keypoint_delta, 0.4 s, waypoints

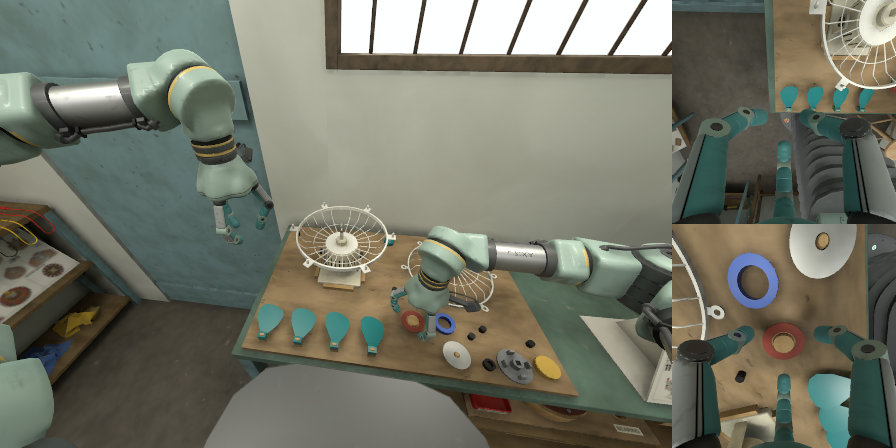R 201 539 283, 0 100 0, -84 0 -54, 76, tips 0 -46 147, 40 23 147, -40 23 147. L -185 296 342, 1 100 1, 92 -1 40, 42, tips 0 29 146, 25 -15 146, -26 -14 146. Base. Camera 595, 0 64 77, 100 0 0

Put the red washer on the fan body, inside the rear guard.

R500518500468500480531500521t500521500i483490500m518490500 L500500500504500502496500499t500500500i500500500m500500500 B500500500
